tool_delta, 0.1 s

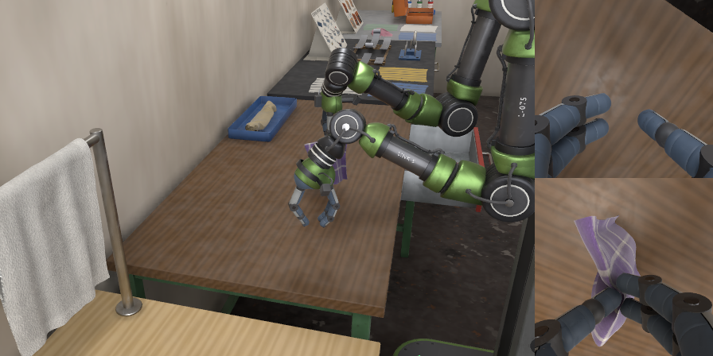R 162 571 1381, -1 100 -3, 23 -3 -97, 0, tips 0 -10 145, 12 3 147, -12 3 147. L 90 622 1027, 0 100 0, -99 0 -14, 22, tips 0 20 145, 12 -19 146, -12 -19 147. Base. Camera 1585, -1 45 89, 100 3 0

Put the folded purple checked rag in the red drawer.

R508494499500500501501t500510496i500492497m500493497 L500500500500500500501t500500500i500500500m500499500 B500500500
